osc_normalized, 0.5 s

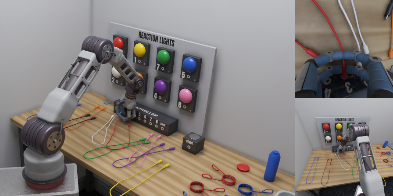R 797 -405 22, 22 16 -96, 77 57 28, 0, tips 19 -6 129, 18 5 130, -18 11 128, -18 -11 128. Base. Camera -925 -72 893, 89 -24 -39, -23 -97 8

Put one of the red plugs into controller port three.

[-0.045, 0.056, 0.000, 0.000, 0.000, 0.000, 1.00, 0.000, 0.000, 0.000, 0.000, 0.000, 0.000, 0.000, 0.000, 0.000, 0.000, 0.000, 0.000, 0.002, -0.002, -0.002]
